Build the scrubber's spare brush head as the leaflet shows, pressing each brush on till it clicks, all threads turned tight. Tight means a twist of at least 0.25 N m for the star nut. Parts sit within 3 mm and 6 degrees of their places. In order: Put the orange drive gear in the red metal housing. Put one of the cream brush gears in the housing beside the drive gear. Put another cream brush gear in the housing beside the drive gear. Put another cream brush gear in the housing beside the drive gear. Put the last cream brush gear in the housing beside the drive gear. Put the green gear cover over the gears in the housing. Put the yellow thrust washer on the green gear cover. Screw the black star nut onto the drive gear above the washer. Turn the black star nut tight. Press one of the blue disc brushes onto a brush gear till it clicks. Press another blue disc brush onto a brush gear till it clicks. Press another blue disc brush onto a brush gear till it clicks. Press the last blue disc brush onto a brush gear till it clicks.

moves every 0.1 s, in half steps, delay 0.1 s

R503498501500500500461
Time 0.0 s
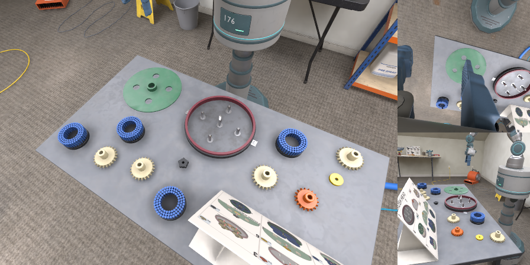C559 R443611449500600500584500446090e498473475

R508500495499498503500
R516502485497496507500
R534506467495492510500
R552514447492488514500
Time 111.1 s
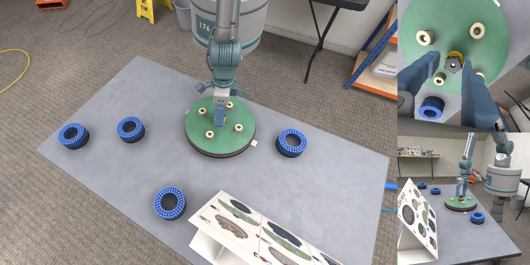C559 R509657367500600500496500600049e512504403

R491498491500434500460
R496498493499464502460
R499498497499488502460
hold
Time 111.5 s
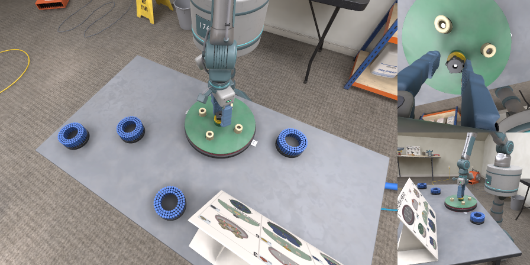C559 R507657365500600500456500590041e511505402

R500496500498500499464
hold
R501496503498508499500
R507496503498548499500
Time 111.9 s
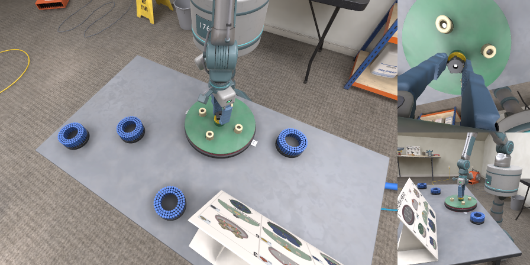C559 R507657365500600501457499590035e511505402

R514496504498590499500
R516496503498610499500
R516496500498614500500
R516496497498614500500
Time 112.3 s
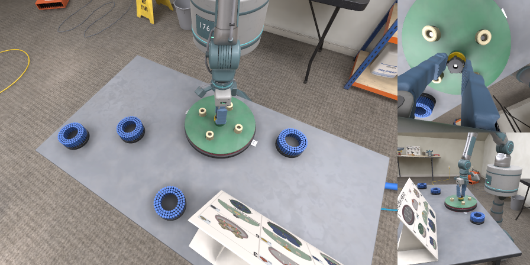C559 R510657365500600501519499598035e513505402

R515496493497614499500
R513496490497614499500
R511496488497612500500
R507496488497612500500
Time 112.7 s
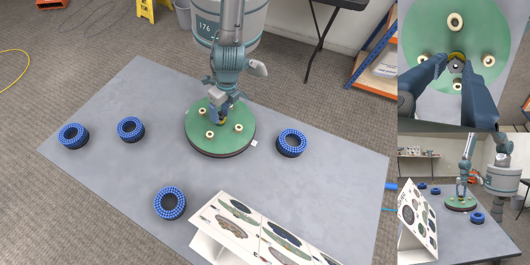C559 R512657364500600501580499560035e515505402

R504496486497614501500
R501496486498614501500
R498496486498614502500
R493496487498614500500
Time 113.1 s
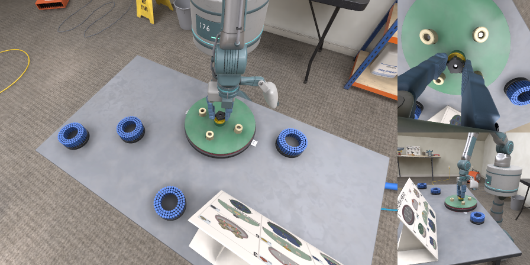C559 R513657360501600501596500471035e515506401

R491496489498614501500
R489496491498614501500
R487496493499614501500
R486496496499614502500
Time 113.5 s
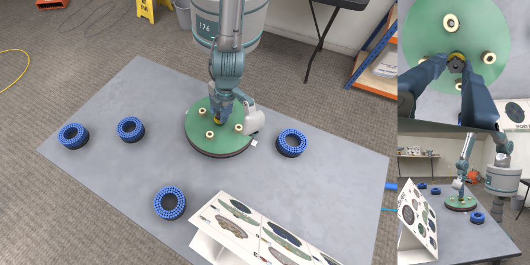C559 R511658358501600500552500414035e514507400

R485496499499616502500
R485496504500616500500
R487496507500614500500
R488496510500614500500
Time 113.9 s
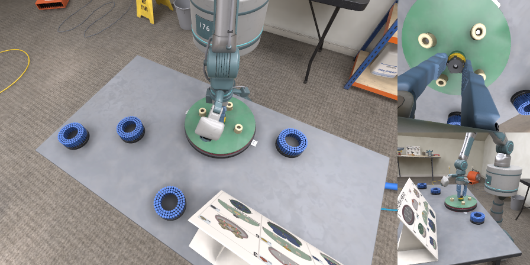C559 R507658357500600500461500408035e511507401

R489496513500616500500
R492496515500616500500
R495496514500606500500
R498496510500568500500
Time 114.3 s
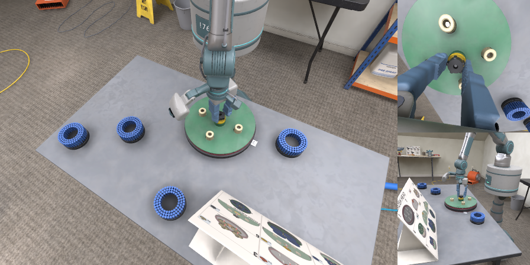C559 R505658360500600500409500458035e510507401

hold
hold
hold
R500496500500500500514
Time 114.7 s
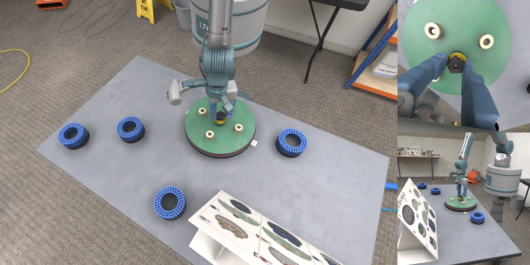C559 R505658361500600500401500486035e510506401

hold
hold
hold
R500498500500486500500
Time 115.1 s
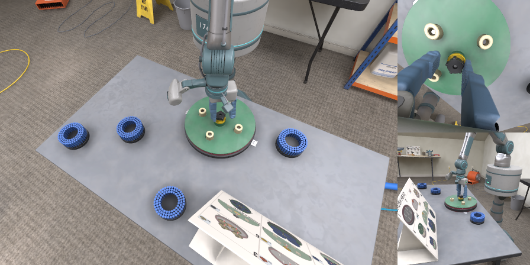C559 R505657360500600500401500487049e510506401

R495498495500464500500
R495498491500436500500
R501498488500408500500
R510496487500392500500
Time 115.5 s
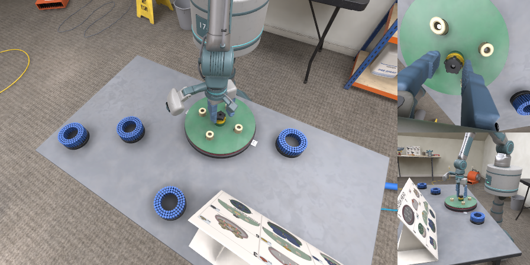C559 R504658358500600500416500446049e510507401

R516496486500386500500
R520496491500386500500
R521498496500386500500
R522498500499386498500
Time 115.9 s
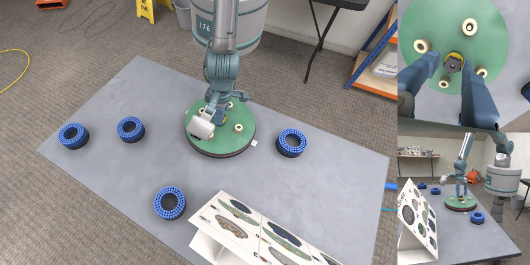C559 R508657356500600500473500404049e512508400

R521498505500386498500
R522496509498386500500
R519496513498386499500
R516496517500386500500
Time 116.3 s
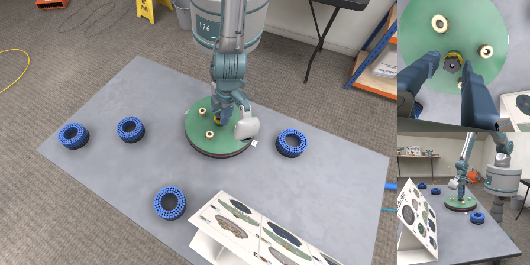C559 R513657357500600500563500422049e515507400

R512498520500388500500
R508498522500388500500
R504498525500386500500
R501498525500386500500
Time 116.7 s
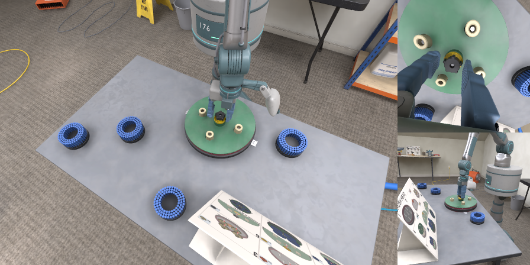C559 R515657361500600499600500494049e517506401

R495498524502386502500
R490496523502386502500
R486496520502386501500
R482498517500386500500
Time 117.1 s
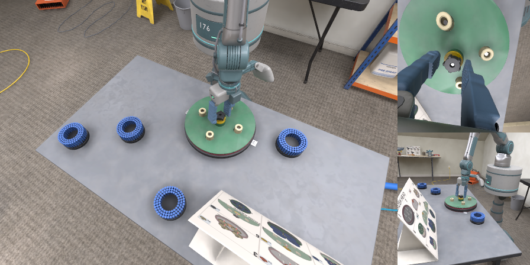C559 R514657365500600500578501562049e516505402

R480498514500386500500
R478498510501386502500
R478498504501386502500
R482498499500398502500
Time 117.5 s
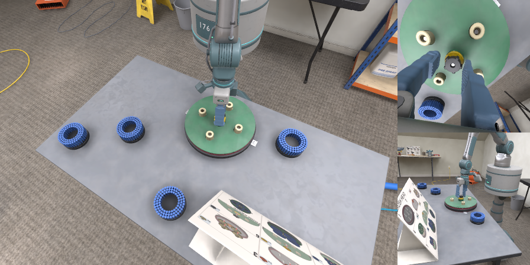C559 R509657367500600500506500600049e513504403

R488496491500422500500
R494496490500450500460
R497498497499478502460
R499498497499494502460
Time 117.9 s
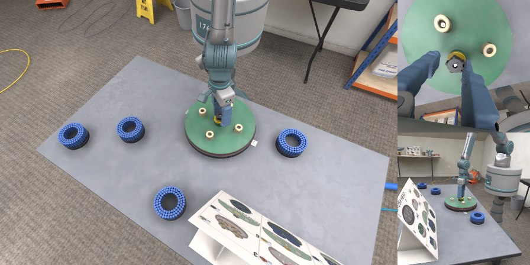C559 R507658365500600500456500590044e511505402

R501498498500500500460
R500498500500502500490
R500498500498502499490
R504498502498526499490
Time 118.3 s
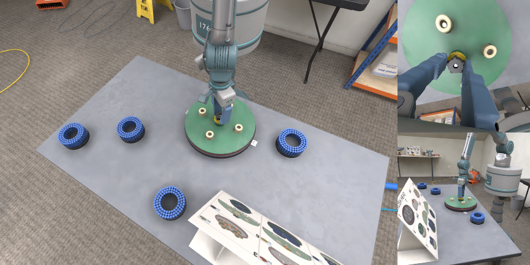C559 R507658365500600500456500590035e511505402

R510498503498568499500
R514498503498598499500
R516498500498608500500
R516498499498610500500
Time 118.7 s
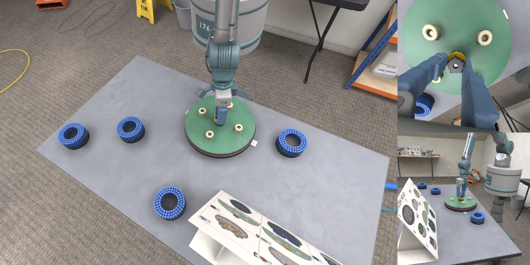C559 R510658365500600501516499599035e513505402

R515498495498610500500
R512498493497608499500
R511498491497608499500
R509498489497608500500
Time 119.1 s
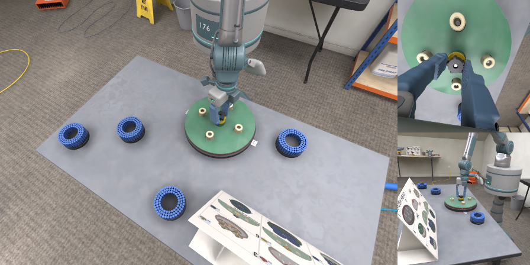C559 R512658364500600501582500557035e515505402

R506498487497610501500
R504498486497610501500
R501498486498608500500
R498498488498608500500
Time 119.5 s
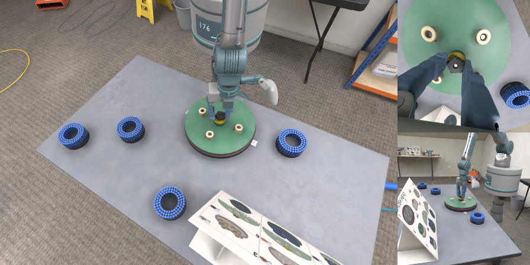C559 R513658360500600501598500480035e515506401

R496498489498608500500
R494498490498610501500
R492496491498610501500
R489496494499610501500
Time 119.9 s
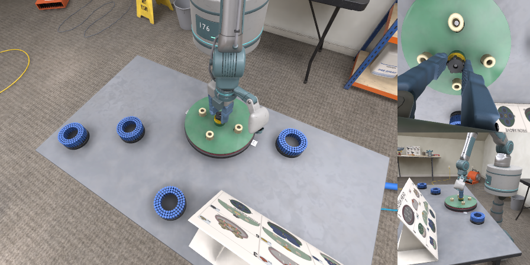C559 R511658358500600500562500422035e515507400

R488496497499610502500
R487496499500610500500
R487496502500610500500
R488498504500610500500
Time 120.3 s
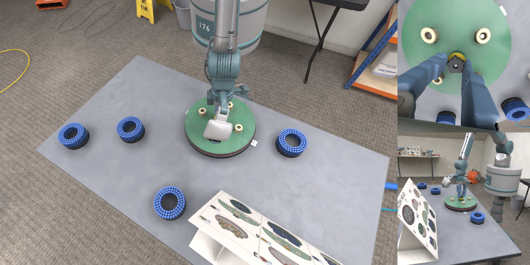C559 R508658357500600500477500403035e512508400

R489498507500610500500
R492498506500586500500
R498498504500544500500
hold
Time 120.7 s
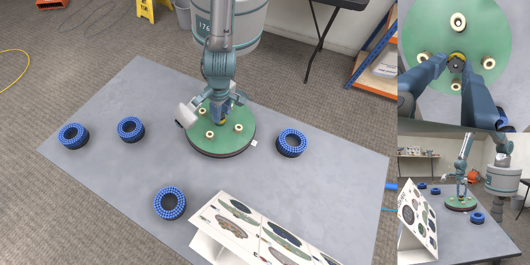C559 R506658358500600500429500430035e511507401

hold
R500498503500528500500
R499498504500548500500
R499498504500540500500
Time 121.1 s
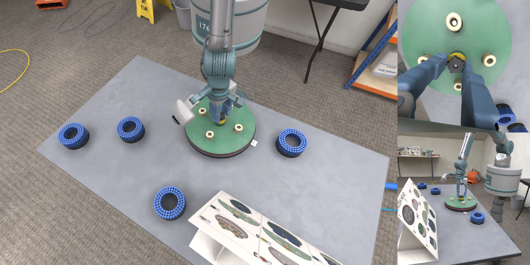C559 R505658359500600500419500441035e510507401

hold
hold
hold
R502498501500508500513
hold
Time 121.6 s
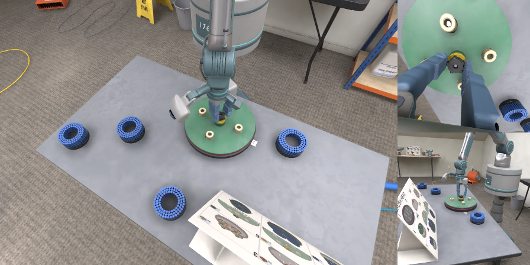C559 R505658359500600500416500446035e511507401

hold
hold
hold
hold
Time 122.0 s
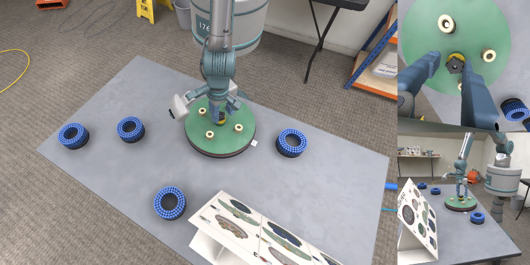C559 R505658359500600500414500448048e510507401

R497486501
R494474499
R491458499498496499500
R485448502497492501504
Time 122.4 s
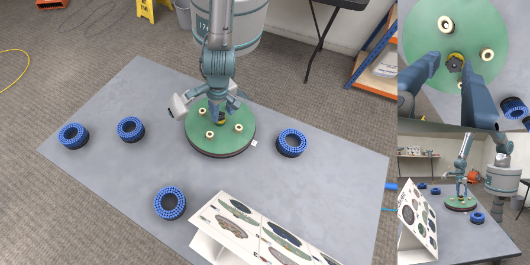C559 R505655358500600500414500448048e510504403

R460448504492474502500
R433460505487456506500
R412478506484444508500
R404492505482436511500
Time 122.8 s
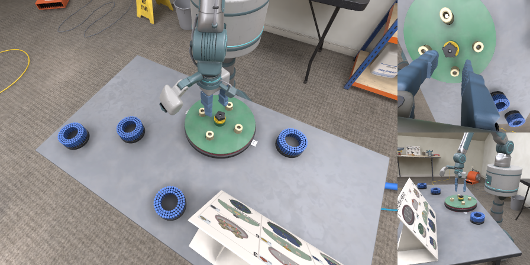C559 R497646358499600494425495434052e506498408

R401502504486434517500
R405506505489438519500
R435506504493456516500
R464502504494476512500
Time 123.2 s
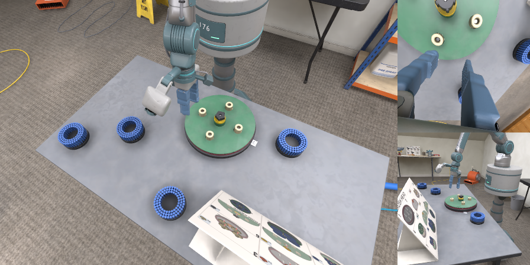C559 R477646359494598482463481409052e495497411

R482500503495486509500
R482500503494488507500
R480502503496490506500
R480502502496490508500
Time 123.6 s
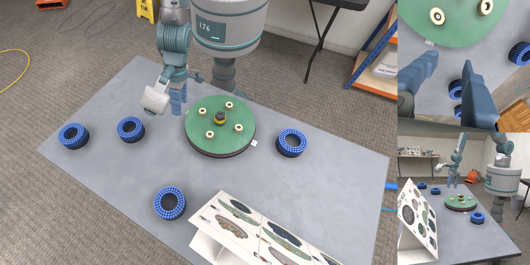C559 R471647359490597477478476405052e491498412

R480500502496488508500
R482498501496488507500
R486498502497492505500
R494500501499496502500
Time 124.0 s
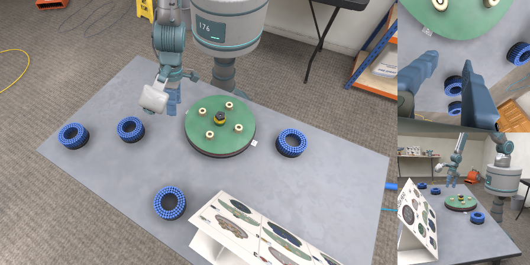C559 R466648359489596473488472405052e488498412

hold
hold
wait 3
R503498503
R505498505
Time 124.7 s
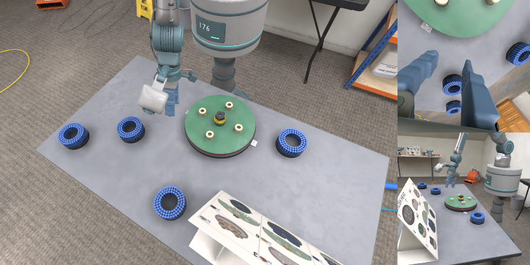C559 R465648359488596473489472405052e488499412

hold
hold
R502500501
hold
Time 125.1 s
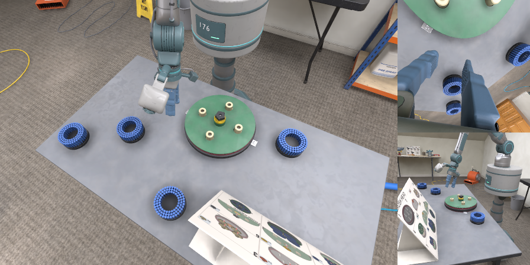C559 R466648359489596473489472405052e488498412

R502500501498498500500
R498498500495496503500
R490498502493494506500
R484498504492494510500
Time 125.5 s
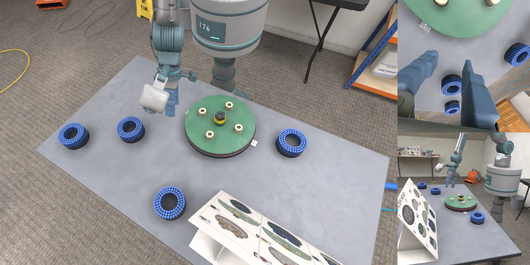C559 R465648358489595470493469405052e488499413

R484498503492494512500
R468498505497482515500
R440498505502464520500
R414502507505450528500
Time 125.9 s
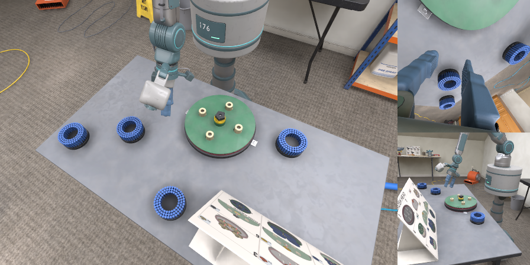C559 R458648359483592466510467406052e484500413

R404506507505444534500
R404510507505442540500
R406516506504444543500
R416522507503446542500
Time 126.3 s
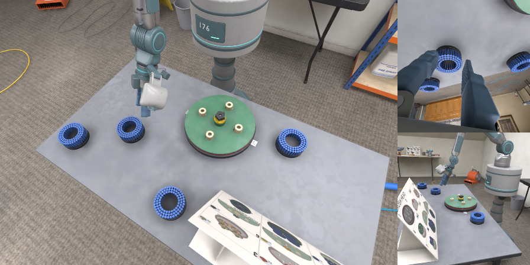C559 R440650360475589461550477416052e476503415

R424528506505452541500
R442526503506462534500
R463520501504474524500
R483510503503486514500
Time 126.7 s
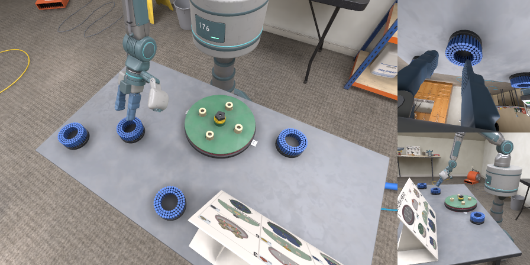C559 R425656360466582455579498438052e466513415

R495502504
hold
hold
hold
hold
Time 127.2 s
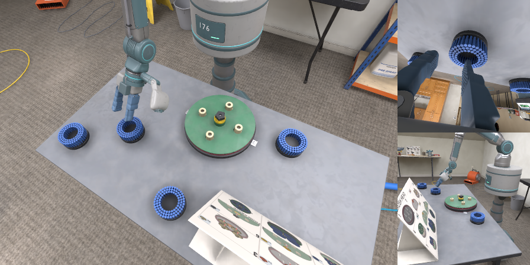C559 R424657361465582454580500440052e465514415

hold
R500496497
hold
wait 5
R496506498
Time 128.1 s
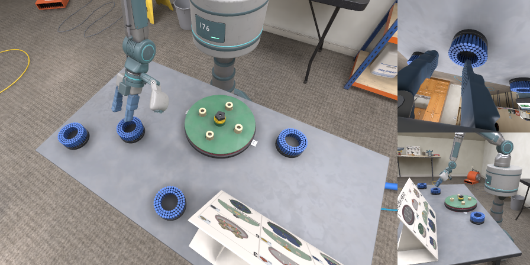C559 R424657360465582454580500440052e465514415

R491516492
R490532487
R492544489
R494540492
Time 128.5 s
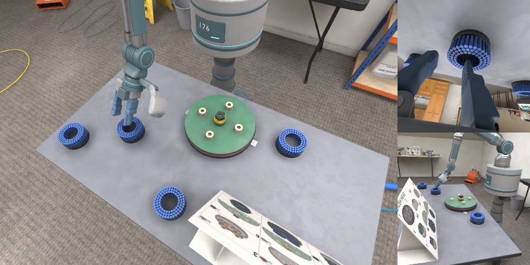C559 R422664358465582455580500440052e463520412

R496526495
R500512500
hold
hold
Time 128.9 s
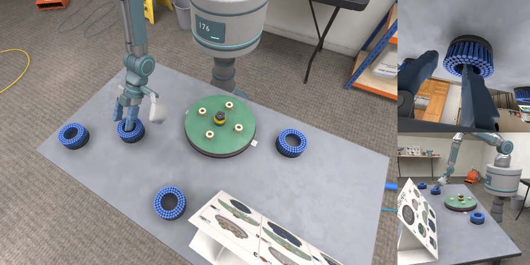C559 R421668357465582454580500440052e462524411

R501496502500500500460
R501496502500500500460
R501498502500500500460
R501498502500500500462
hold
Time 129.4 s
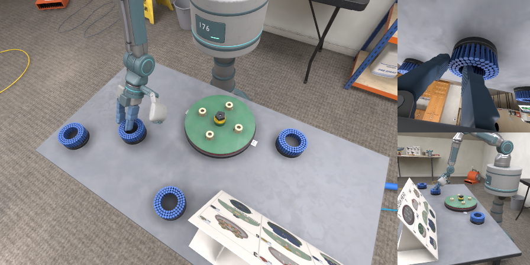C559 R421667357465582454580500440030e462524411

hold
hold
hold
R503486500
R506472501500500500500
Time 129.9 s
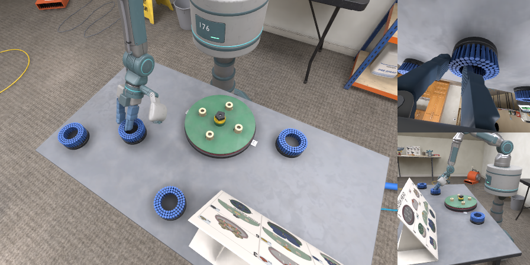C559 R421667357465582455580500440029e463523411

R520450497500496500500
R538436494500492500500
R567440490500486500500
R590452488500480500500
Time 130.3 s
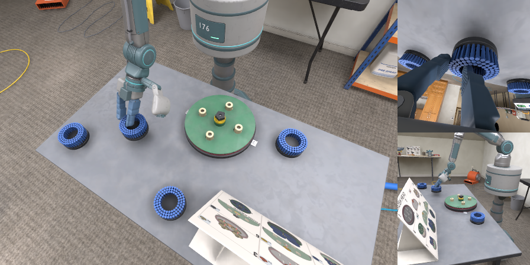C559 R429656356468582453583500444029e468513413

R603460484500476500500
R606464485499474498500
R606468486499472498500
R606468484499472498500
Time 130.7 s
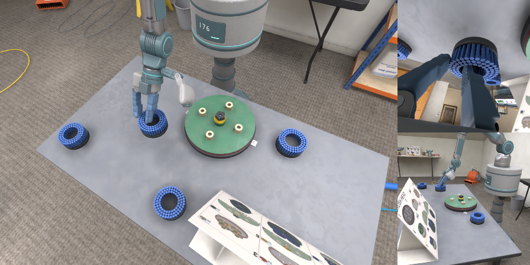C559 R450649353477582448592500460029e479505412

R607470485500472500500
R608474486500472500500
R608476485499472498500
R610478485500472498500
